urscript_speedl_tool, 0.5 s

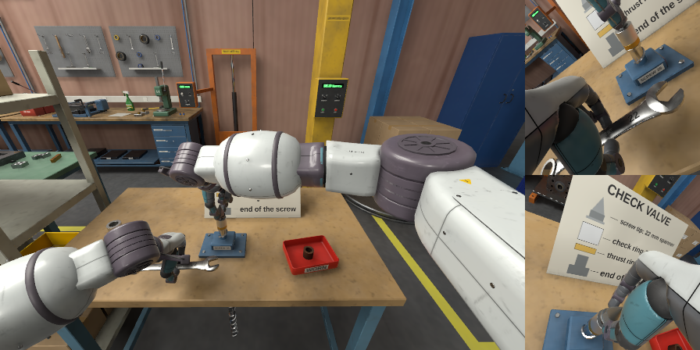R -140 429 556, -1 100 0, 41 1 91, 9, tips 20 38 153, 24 78 155, 9 56 79. L -256 540 419, -5 100 2, 6 2 -100, 6, tips 25 -39 132, 26 -77 135, 9 -55 79. Base. Camera 591, 0 47 88, 100 0 0

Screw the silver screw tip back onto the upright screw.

speedl(in_tool([0.000, 0.000, 0.000, 0.00, 0.00, 0.00]), a=5) # right
rq_move(223) # right
set_thumb([0.000, -0.008, 0.000]) # right
set_index([-0.002, 0.009, 0.000]) # right
set_middle([0.000, -0.002, 0.012]) # right
speedl(in_tool([0.000, 0.000, 0.000, 0.00, 0.00, 0.00]), a=5) # left
rq_move(255) # left
set_thumb([0.000, 0.000, 0.000]) # left
set_index([0.000, 0.000, 0.000]) # left
set_middle([0.000, 0.000, 0.000]) # left
set_base([0.000, 0.000, 0.000])
